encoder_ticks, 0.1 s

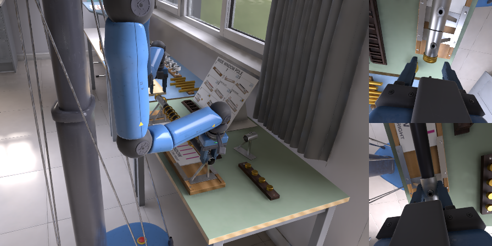R joints -30 -6 103 14 -94 -74, 344 -4 112, -7 24 -97, 96 27 0, 33. L joints 75 4 102 0 -105 -149, 180 578 153, 0 0 -100, -96 -27 0, 60. Torso joints 763. Base. Camera 112 -982 781, 12 88 -46, 99 -12 4
1711,1983,3225,2207,978,1200,33,2898,2089,3205,2049,849,354,60,763,0,0,2048

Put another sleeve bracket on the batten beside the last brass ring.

1711,1984,3224,2207,978,1201,24,2897,2087,3160,2049,897,355,60,763,0,0,2048
